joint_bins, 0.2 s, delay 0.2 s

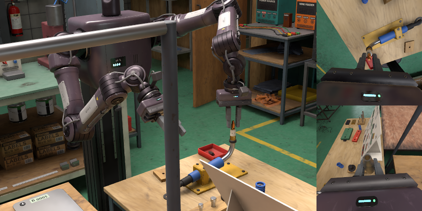R joints 30 8 -4 106 -50 -76 -128, 658 -160 276, 80 9 -59, 10 -99 0, 25. L joints 112 26 -119 83 -74 22 -65, 555 164 185, 0 0 -100, -50 -87 0, 20. Torso joints 756. Base. Camera 1532 -836 756, -77 54 -34, 59 81 -4

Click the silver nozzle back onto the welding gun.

128 127 129 128 127 127 128 0 129 127 128 128 126 128 212 46 127 128 128 128
